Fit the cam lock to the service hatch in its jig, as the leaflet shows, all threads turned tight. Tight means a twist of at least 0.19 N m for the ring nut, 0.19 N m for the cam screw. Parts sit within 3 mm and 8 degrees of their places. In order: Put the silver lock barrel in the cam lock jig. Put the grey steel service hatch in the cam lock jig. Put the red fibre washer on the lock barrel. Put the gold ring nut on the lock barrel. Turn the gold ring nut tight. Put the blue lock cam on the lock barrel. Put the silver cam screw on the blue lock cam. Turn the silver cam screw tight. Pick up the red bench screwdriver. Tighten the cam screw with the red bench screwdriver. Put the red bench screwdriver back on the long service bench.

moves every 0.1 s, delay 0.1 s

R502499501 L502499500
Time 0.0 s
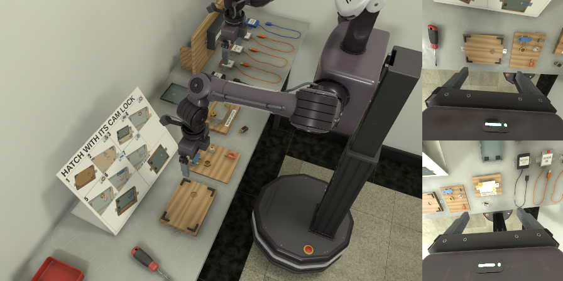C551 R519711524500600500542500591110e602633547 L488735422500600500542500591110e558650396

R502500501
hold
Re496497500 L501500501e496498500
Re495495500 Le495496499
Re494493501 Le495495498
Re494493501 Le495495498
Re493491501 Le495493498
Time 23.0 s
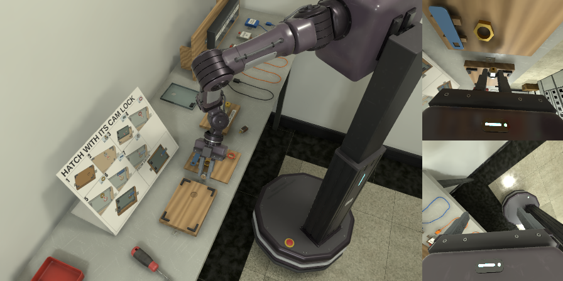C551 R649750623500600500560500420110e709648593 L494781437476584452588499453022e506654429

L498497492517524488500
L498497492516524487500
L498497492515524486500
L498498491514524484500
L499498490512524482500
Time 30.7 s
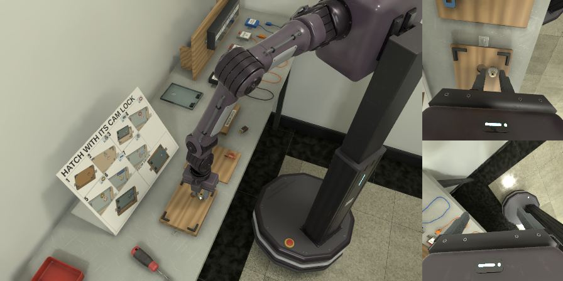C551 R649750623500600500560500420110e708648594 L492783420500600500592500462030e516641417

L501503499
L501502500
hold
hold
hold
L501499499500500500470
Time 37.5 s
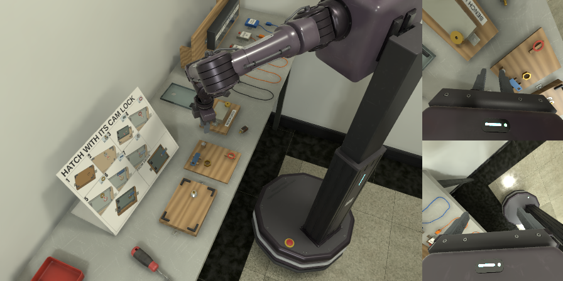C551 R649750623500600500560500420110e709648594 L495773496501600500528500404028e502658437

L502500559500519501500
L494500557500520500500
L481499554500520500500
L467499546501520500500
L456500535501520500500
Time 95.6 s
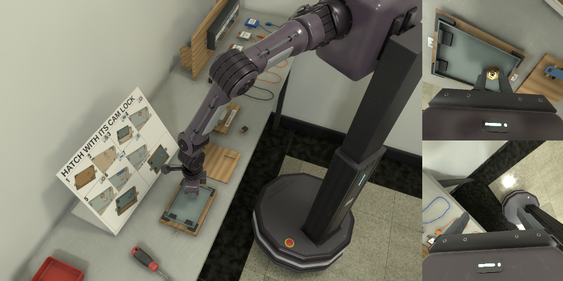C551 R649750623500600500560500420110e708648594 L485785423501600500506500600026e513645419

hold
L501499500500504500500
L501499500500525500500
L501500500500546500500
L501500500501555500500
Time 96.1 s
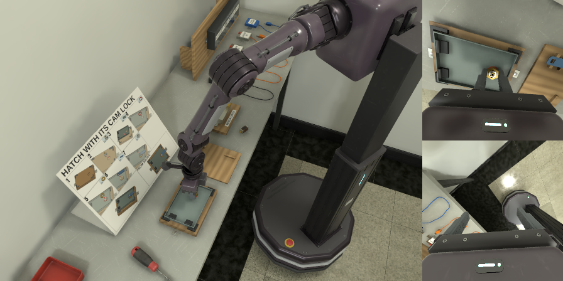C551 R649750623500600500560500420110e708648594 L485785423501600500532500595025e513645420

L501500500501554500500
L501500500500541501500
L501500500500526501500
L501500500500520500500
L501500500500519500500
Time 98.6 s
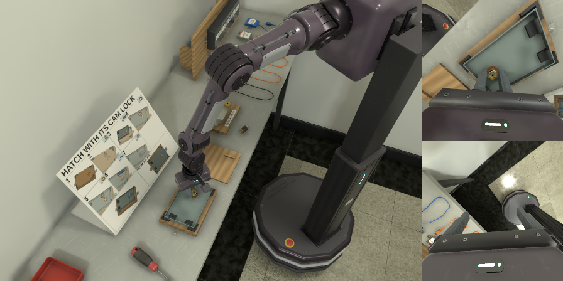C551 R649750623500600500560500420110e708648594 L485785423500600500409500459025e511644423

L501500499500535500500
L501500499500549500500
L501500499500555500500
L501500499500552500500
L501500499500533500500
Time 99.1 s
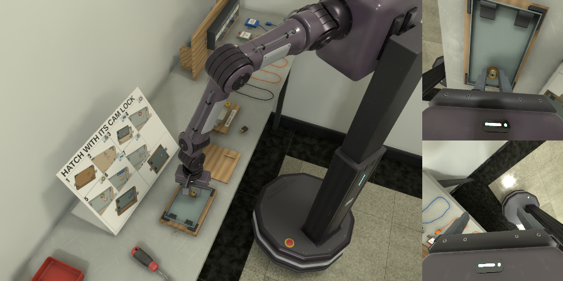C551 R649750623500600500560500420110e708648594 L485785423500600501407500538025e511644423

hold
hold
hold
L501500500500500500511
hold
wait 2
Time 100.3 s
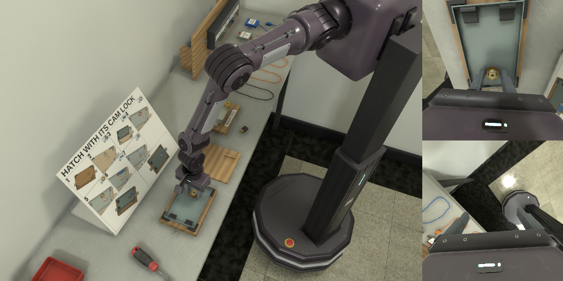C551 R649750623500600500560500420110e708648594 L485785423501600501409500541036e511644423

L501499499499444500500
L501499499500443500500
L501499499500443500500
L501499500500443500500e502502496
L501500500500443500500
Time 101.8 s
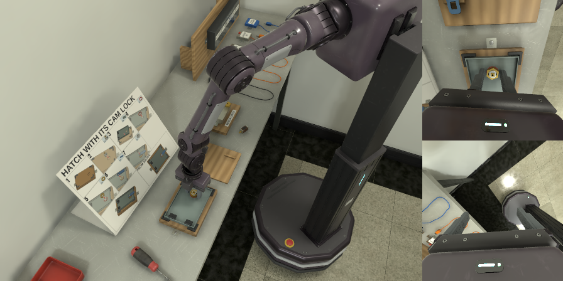C551 R649750623500600500560500420110e708648594 L485785423501600500591500460036e512644421

L500499500500443500500
L501500499499444500500
L501500500499444500500
L501499500500443500500
L501499499500443500500
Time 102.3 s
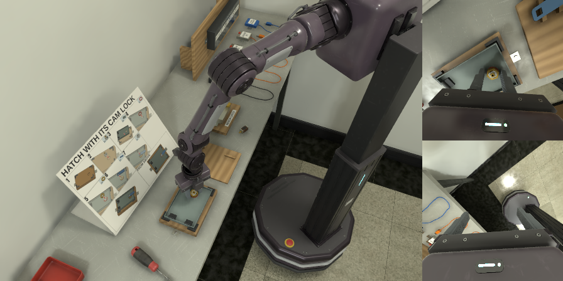C551 R649750623500600500560500420110e708648594 L485785423500600500578500562036e513645420

L501499499500443500500
L501499500500456500500
L502499500500480500500
L502500499500495500500
L501500499
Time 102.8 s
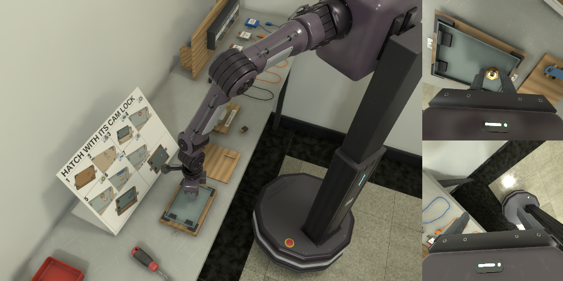C551 R649750623500600500560500420110e708648594 L485785423501600500506500600036e513645420

hold
L501499500500501500464
hold
hold
hold
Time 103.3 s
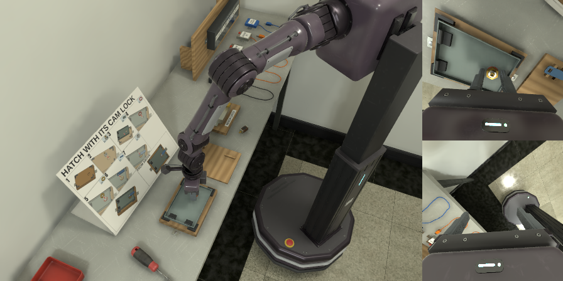C551 R649750623500600500560500420110e708648594 L485785423501600500506500600036e513645420

hold
hold
L501500499500512500500
L501500499500533500500
L501500499500547500500e500501498
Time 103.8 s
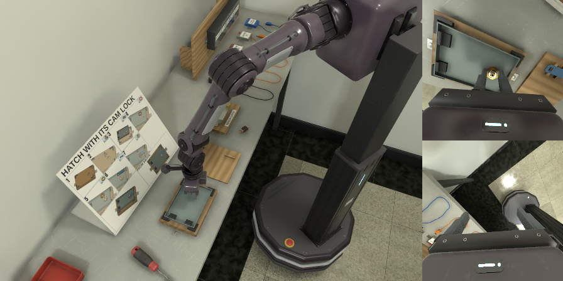C551 R649750623500600500560500420110e708648594 L485785423501600500513500599025e513645420

L501500499500551500500
L501500500501552500500
L501500500501552500500
L501500500500552500500
L501500500500552500500
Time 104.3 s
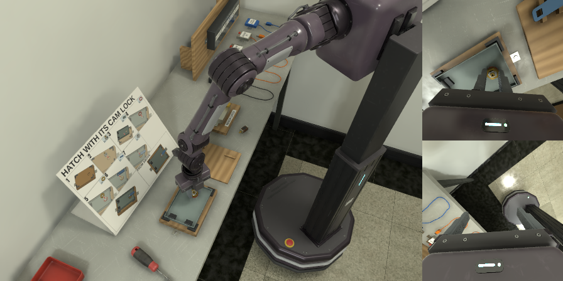C551 R649750623500600500560500420110e708648594 L485785423501600500589499546025e513645420

L501500500501552500500
L501500500501552500500
L501500500501548500500
L501500500500540500500
L501500500500534500500
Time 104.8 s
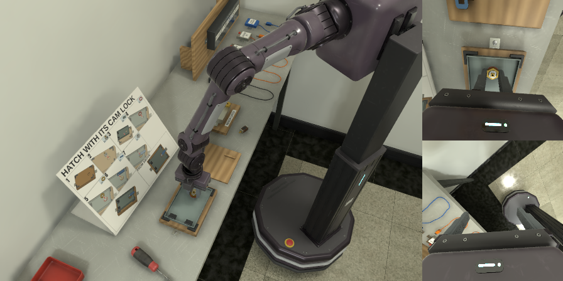C551 R649750623500600500560500420110e708648594 L485785423501600500588499453025e512644421

L501500500501532500500
L501500499501532500500
L501500499500532500500
L501500499500532500500
L501500499500533500500
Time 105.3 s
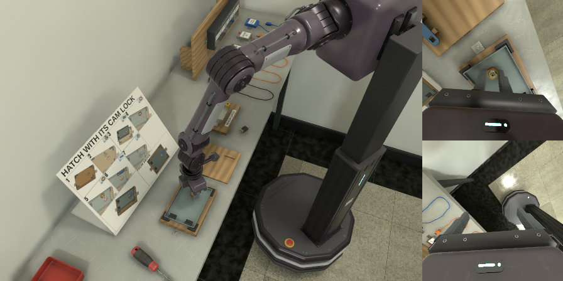C551 R649750623500600500560500420110e708648594 L485785423501600500542500409025e511644422

L501500500500533500500
L501500500500532500500
L501500499501532500500
L501500499501532500500
L501500499500532500500
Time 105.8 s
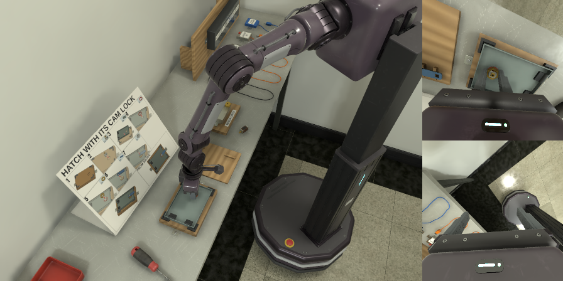C551 R649750623500600500560500420110e708648594 L485785423500600501481501402025e511644422

L501500499500532500500
L501500499500532500500e501502497
L501500499500532500500
L501500500500532500500
L501500499500533500500
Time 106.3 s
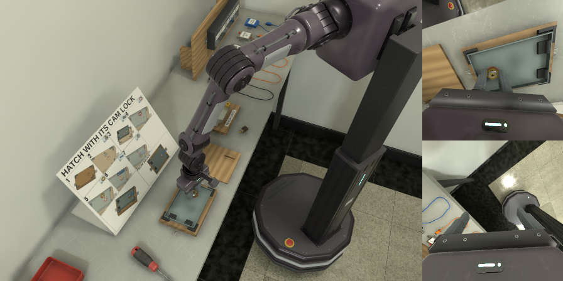C551 R649750623500600500560500420110e708648594 L485785423500600501423500436025e511644422

L501500499500533500500
L501500499500532499500
L501500499500532499500
L501500500500532500500
L501500500500532500500
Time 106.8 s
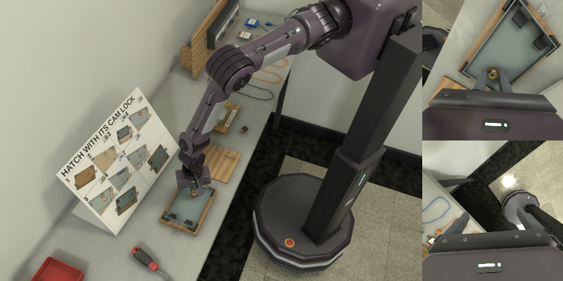C551 R649750623500600500560500420110e708648594 L485785423500600501400500493025e511644422

L500500500500533500500
L501499500500497500500
hold
hold
hold
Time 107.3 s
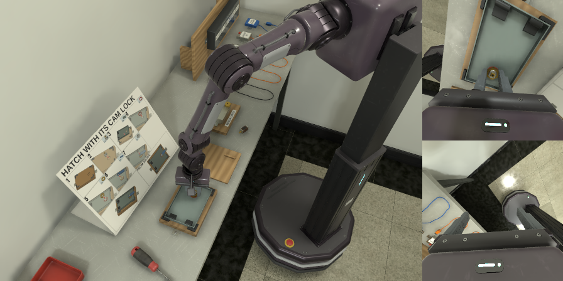C551 R649750623500600500560500420110e708648594 L485785423500600501400500509025e511644423

hold
L501499499500501500500
L501499499500504500500
L501499499500506500500
L501499500500506500500
hold
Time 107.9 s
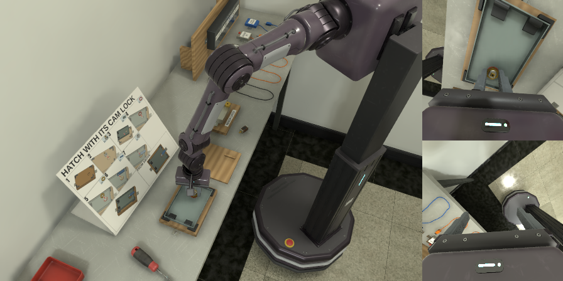C551 R649750623500600500560500420110e708648594 L485785423500600501401500514025e511644423

hold
hold
L501499500500503500500
L501499500500505500500
L501499500500505500500
L501499500500505500500
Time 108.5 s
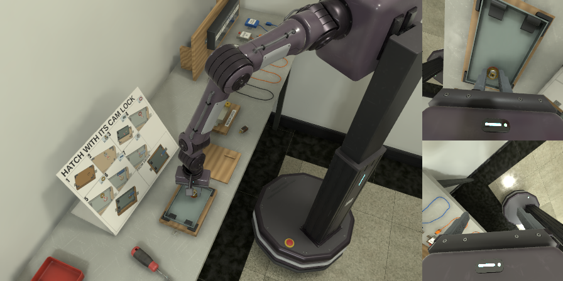C551 R649750623500600500560500420110e708648594 L485785423500600500402500518025e511644423

hold
hold
hold
L501499500500502500511
hold
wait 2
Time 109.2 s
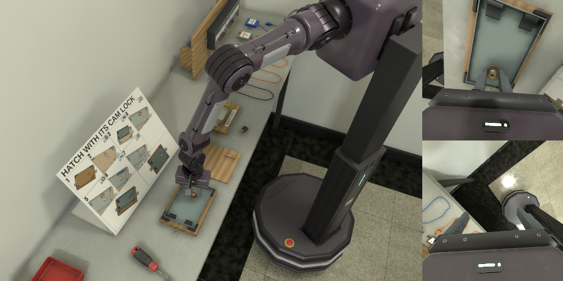C551 R649750623500600500560500420110e708648594 L485785423500600500402500521025e511644423

hold
hold
L501495499500497500500
L501486499500491500500
L501481502500483500500
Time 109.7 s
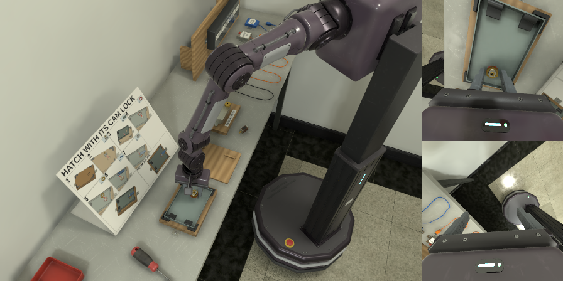C551 R649750623500600500560500420110e708648594 L485784423500600500402500518036e511643422

L501483506500472500500
L501488511500465500500
L501492515500464500500
L501494516500464500500
L501496516500464500500e503503496
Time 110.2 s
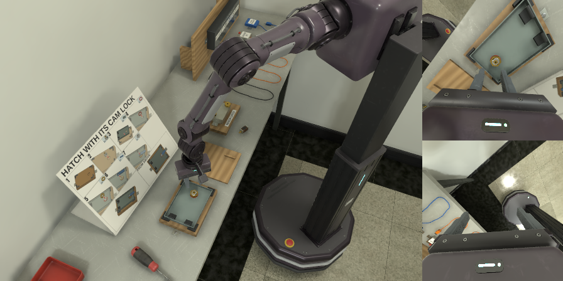C551 R649750623500600500560500420110e708648594 L485776429500600500411500455036e514637420

L500498517500464500500
L500499517500463500500
L502500517500463500500
L501500517500464500500
L500499517500464500500
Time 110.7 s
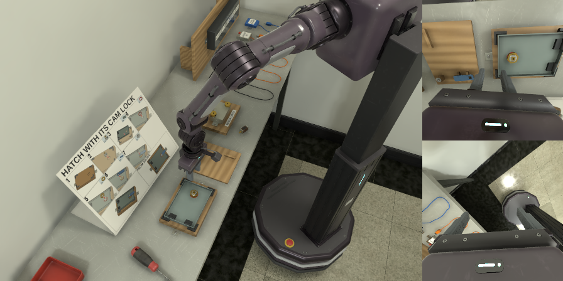C551 R649750623500600500560500420110e708647594 L485776438500600500455500411036e514639419

L500499517500463501500
L500499517500463500500
L501500517500464500500
L500500517500464500500
L501499517500464500500
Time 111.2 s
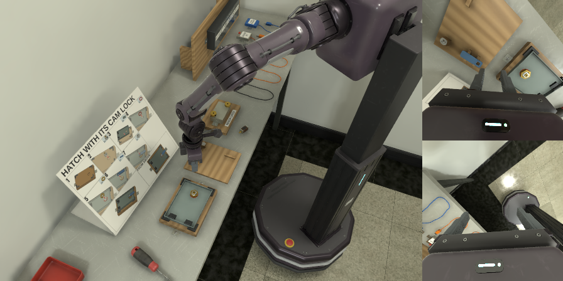C551 R649750623500600500560500420110e708647594 L485776448500600500524500403036e513641420

L500500517500463500500
L500502517500463500500
L501505515500464500500
L501509512500464500500
L500511508500470501500
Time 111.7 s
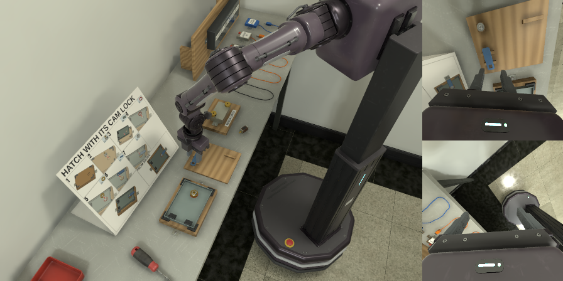C551 R649750623500600500560500420110e708647594 L485778457500600500581500441036e510645423

L501513503500482500500
L501511500501492500500
L501505499501497500500
L501500499
hold
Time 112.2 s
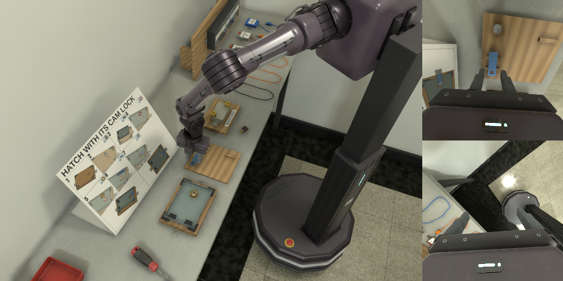C551 R649750623500600500560500420110e708647594 L485783459500600501593500463036e508649426

hold
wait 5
L501500499499499500494
L500501498
L499502499500499501500
L500503499
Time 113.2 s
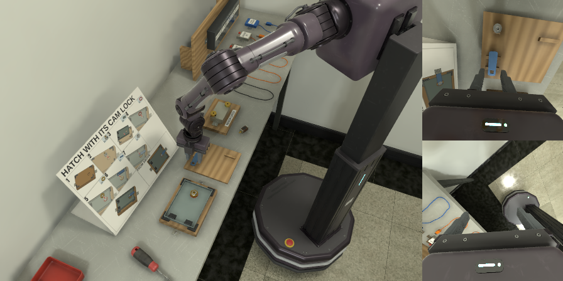C551 R649750623500600500560500420110e708647594 L484783458500600500593500464036e508650426

L501504499
L501504499
L501504500
L501504500
L501504500
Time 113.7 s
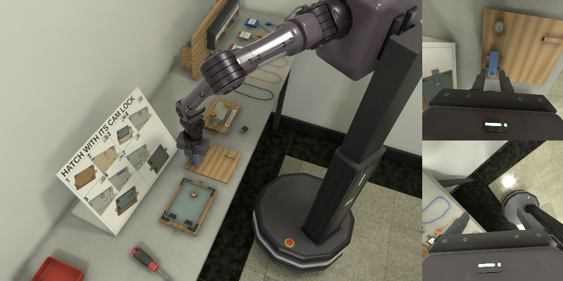C551 R649750623500600500560500420110e708647594 L484786458500600500593500464030e507651427

L501503499
L501502499
L501501499
hold
hold
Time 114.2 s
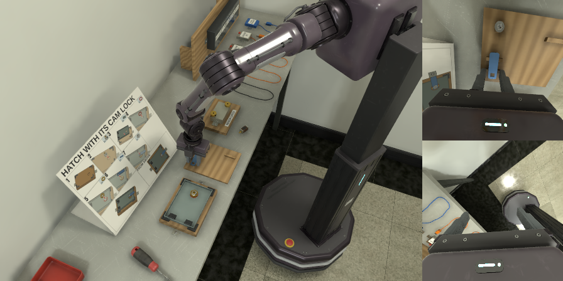C551 R649750623500600500560500420110e708647594 L484788458500600500593500464030e507652428

L501500500500500500470
hold
hold
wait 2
L500499499
L500498499
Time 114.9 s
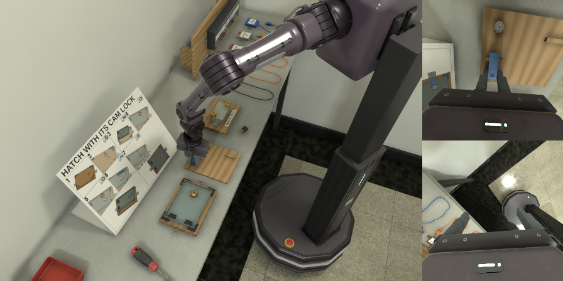C551 R649750623500600500560500420110e708647594 L484787458500600500593500464019e507652428

L501491497
L502483493
L502480481500502500500
L502481468500503500500e513481482
L503484459500504500500e515481482
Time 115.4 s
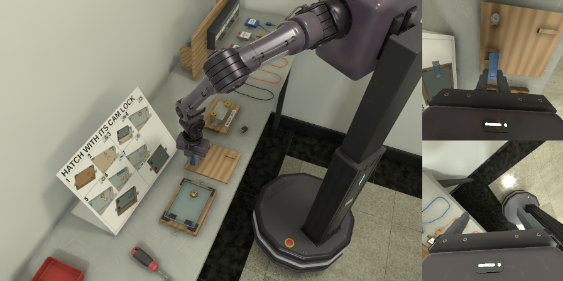C551 R649750623500600500560500420110e708647594 L484781452499600500593500462019e509647424

L503486457500504499500
L503489460500504499500
L502491465500503500500
L502492470500503500500
L502493475
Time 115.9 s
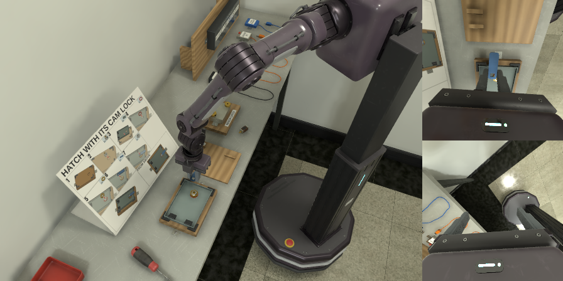C551 R649750623500600500560500420110e708648594 L485774431500600500590500456019e516638417

L502496482500501500500
L502499487500501500500
L501500493
hold
hold
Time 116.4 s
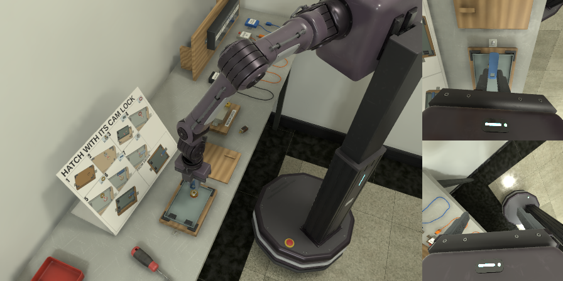C551 R649750623500600500560500420110e708648594 L486773424501600500589499454019e518635416

hold
hold
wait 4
L501500499500501501500
L502501499499501501500
L503502499498501501500
